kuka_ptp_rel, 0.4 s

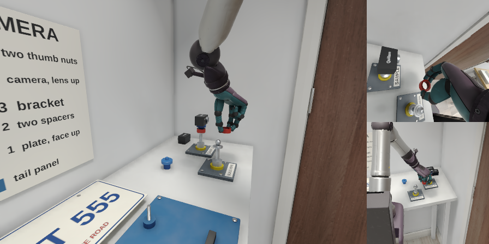R joints 7 38 -13 107 -42 46 126, 434 -239 123, 1 0 -100, -36 -93 0, 27, tips 15 24 124, 24 67 125, 6 66 125, -10 42 57, -22 41 52. Torso joints 770. Base. Camera 241 272 259, 56 -80 -22, -82 -58 1

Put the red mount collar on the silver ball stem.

PTP_REL {A1 -5.23, A2 -0.91, A3 0.60, A4 3.07, A5 -1.08, A6 -0.20, A7 3.06}
GRIP(12.5)
SET_index({index_x -0.8, index_y -0.9, index_z 0.1})
SET_ring({ring_x 0.0, ring_y 1.0, ring_z -1.1})
SET_little({little_x -0.4, little_y 0.7, little_z -0.9})
